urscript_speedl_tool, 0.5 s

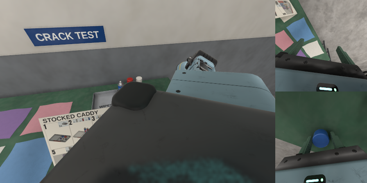R 321 626 660, 0 100 0, -80 0 59, 60. L -577 184 -96, 0 100 0, -45 0 -89, 110. Base. Head -63 41. Camera 647, 0 66 75, 100 0 0

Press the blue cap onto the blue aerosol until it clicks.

speedl(in_tool([0.001, 0.000, -0.022, 0.00, 0.00, 0.00]), a=5) # right
rq_move(164) # right
speedl(in_tool([0.000, 0.000, 0.000, 0.00, 0.00, 0.00]), a=5) # left
rq_move(0) # left
set_base([0.000, 0.000, 0.000])
set_head([0.00, 0.00])
